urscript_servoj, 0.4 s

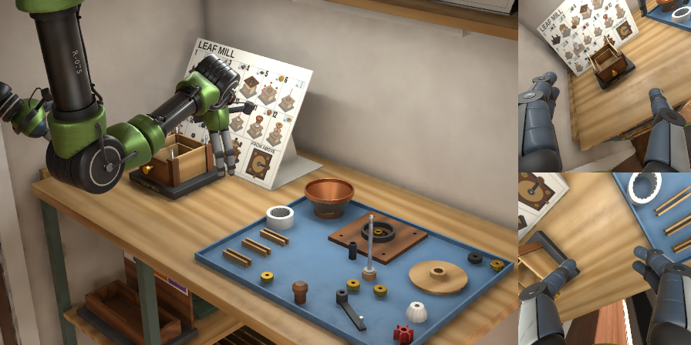R joints -7 -3 107 33 -72 125, 500 -113 144, 12 3 -99, -52 -85 -8, 82, tips 0 -51 146, 12 49 147, -12 48 147. L joints -12 -53 135 37 -50 24, 306 134 211, 88 -10 -46, -37 -76 -54, 126, tips 0 75 145, 12 -74 147, -12 -74 147. Torso joints 810. Base. Camera -570 -1291 880, 64 63 -44, 69 -72 -3
servoj([-0.1140, -0.0525, 1.8595, 0.5737, -1.2613, 2.1786]) # right
rq_move(89) # right
set_thumb([0.000, -0.051, 0.146]) # right
set_index([0.012, 0.049, 0.147]) # right
set_middle([-0.012, 0.048, 0.147]) # right
servoj([-0.2011, -0.9293, 2.3578, 0.6462, -0.8781, 0.4170]) # left
rq_move(0) # left
set_thumb([0.000, 0.075, 0.145]) # left
set_index([0.012, -0.074, 0.147]) # left
set_middle([-0.012, -0.074, 0.147]) # left
set_torso([0.810])
set_base([0.000, 0.000, 0.0000])

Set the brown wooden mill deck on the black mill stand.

servoj([0.1777, 0.0306, 1.6892, 0.5893, -1.1845, 2.1211]) # right
rq_move(88) # right
set_thumb([0.000, -0.050, 0.146]) # right
set_middle([-0.012, 0.049, 0.147]) # right
servoj([-0.2010, -0.9291, 2.3578, 0.6456, -0.8783, 0.4178]) # left
set_base([0.000, 0.000, -0.0001])
